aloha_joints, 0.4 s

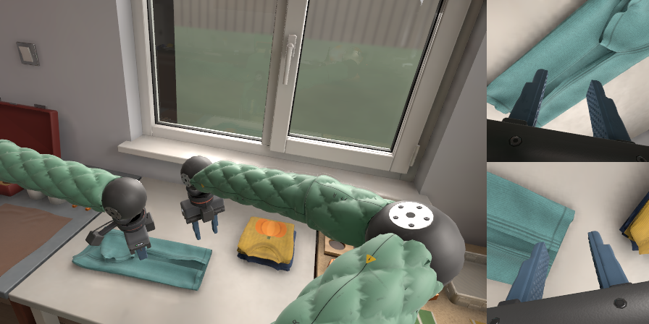R joints 119 43 -119 110 -81 77 23, 754 -204 101, 10 -9 -99, 61 -78 13, 42. L joints 101 23 -91 119 83 -95 47, 629 -66 120, 30 9 -95, 71 64 29, 42. Torso joints 466. Base. Camera 104 -405 686, 88 15 -46, 20 -98 7
[1.768, 0.398, -1.589, 2.083, 1.451, -1.655, 0.815, 0.38, 2.080, 0.748, -2.070, 1.916, -1.409, 1.349, 0.404, 0.38, 0.466, 0.000, 0.000, 0.000]

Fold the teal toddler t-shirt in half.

[1.743, 0.284, -1.581, 1.976, 1.485, -1.666, 1.074, 0.38, 2.043, 0.734, -2.069, 1.845, -1.302, 1.362, 0.625, 0.38, 0.466, 0.000, 0.000, 0.000]
